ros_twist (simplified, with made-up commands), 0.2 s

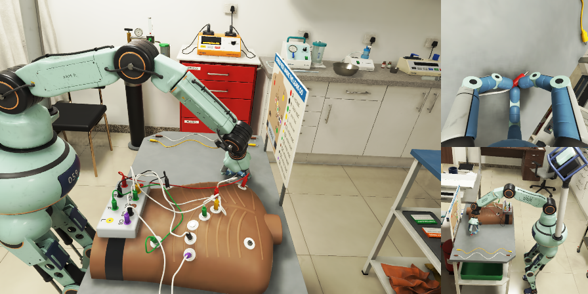R 654 65 5, 11 49 -86, 94 23 25, 9, tips 0 -12 133, 14 8 132, -8 5 133. Base. Camera 538 -828 631, 5 86 -50, 100 -2 6

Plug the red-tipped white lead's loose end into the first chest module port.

twist: {linear: {x: 0.000, y: 0.000, z: 0.000}, angular: {x: 0.00, y: 0.00, z: 0.00}}
gripper: {position: 0.000}
thumb: {thumb_x: 0.000, thumb_y: 0.029, thumb_z: -0.011}
index: {index_x: -0.020, index_y: -0.007, index_z: -0.017}
middle: {middle_x: 0.012, middle_y: -0.011, middle_z: -0.017}
cmd_vel: {linear: {x: 0.000, y: 0.000}, angular: {z: 0.00}}
